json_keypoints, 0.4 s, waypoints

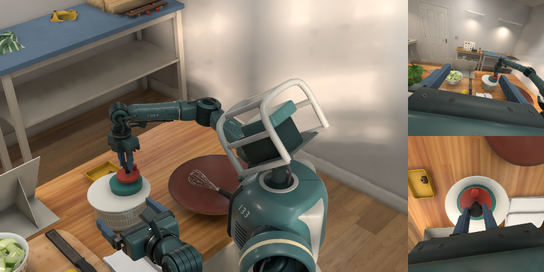R 520 -428 207, 0 0 -100, -81 59 0, 28. L 378 253 568, 62 -78 -7, -78 -62 -4, 110. Base. Camera 155 1146 1345, 5 -84 -55, -100 -2 -5
{"right": {"points": [519.2, -427.5, 326.5, 539.0, -441.9, 206.6, 500.1, -413.6, 206.5]}, "left": {"points": [303.4, 346.6, 576.4, 327.6, 212.8, 565.1, 429.1, 293.7, 570.9]}, "base": [0.0, 0.0, 0.000]}

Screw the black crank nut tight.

{"right": {"points": [518.7, -426.5, 326.1, 544.2, -447.4, 206.5, 495.2, -407.7, 205.7]}, "left": {"points": [303.2, 346.9, 576.4, 327.3, 213.0, 565.1, 428.9, 294.0, 571.0]}, "base": [-0.2, 0.0, 0.000]}
